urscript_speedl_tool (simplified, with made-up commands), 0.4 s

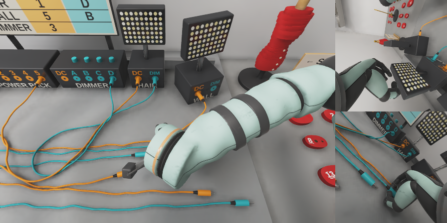R -12 404 190, -1 100 0, -9 0 100, 0, tips 15 31 89, 15 48 91, 5 37 55. L -100 131 429, -6 82 57, -99 1 -11, 8, tips 15 -24 91, 15 -54 91, 5 -36 63. Base. Head 0 34. Camera 1202, 0 79 61, 100 0 0

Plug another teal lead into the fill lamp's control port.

right: speedl(in_tool([0.008, 0.017, -0.128, 0.00, -0.02, -0.15]), a=5)
right: rq_move(255)
right: set_thumb([0.000, 0.003, -0.002])
right: set_index([0.000, -0.002, -0.001])
right: set_middle([0.000, 0.003, -0.005])
left: speedl(in_tool([0.000, 0.000, 0.000, 0.00, 0.00, 0.00]), a=5)
left: rq_move(229)
left: set_thumb([0.000, 0.000, 0.000])
left: set_index([0.000, 0.000, 0.000])
left: set_middle([0.000, 0.000, 0.000])
set_base([0.000, 0.000, 0.000])
set_head([0.00, 0.00])
